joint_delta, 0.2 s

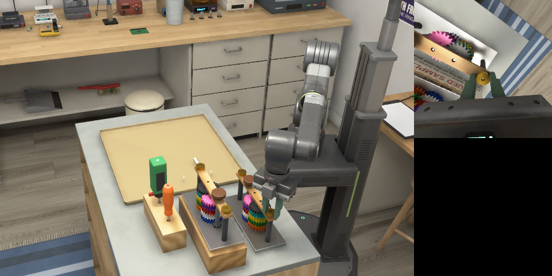R joints -69 46 53 2 82 -161, 317 560 128, -1 0 -100, -76 65 1, 26. Torso joints 393. Base. Camera 657 1628 1084, -12 -83 -55, -99 12 3

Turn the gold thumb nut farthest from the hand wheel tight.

R501500501499499547474 B500500500
